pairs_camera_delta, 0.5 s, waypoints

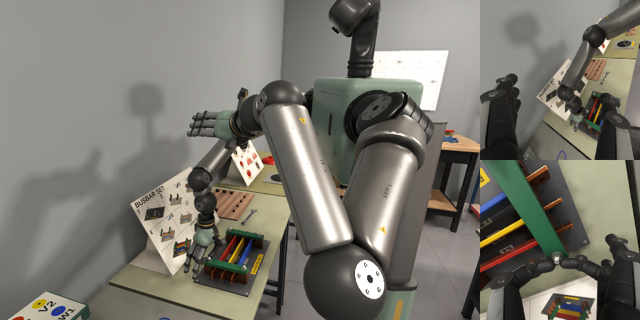R -117 364 998, -1 96 29, -66 21 -72, 5, tips 0 -16 124, 23 78 145, 0 7 126, -23 77 145. L -56 -66 749, -39 9 91, 88 34 34, 126, tips 0 76 145, 23 -74 147, 0 -74 147, -23 -74 147. Base. Camera 1548, 1 -95 -31

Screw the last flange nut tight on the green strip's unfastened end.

R: position x=+4 y=-4 z=-3 rotation rx=+0.1 ry=-0.4 rz=-0.2 grip=+24 thumb thumb_x=+0 thumb_y=-11 thumb_z=+5 index index_x=+0 index_y=+16 index_z=-8 middle middle_x=+0 middle_y=+15 middle_z=+4 ring ring_x=+0 ring_y=+17 ring_z=-10 | L: position x=+1 y=+0 z=+0 rotation rx=+0.0 ry=+0.0 rz=+0.1 | base forward=+0 left=+0 turn_left=+0.0
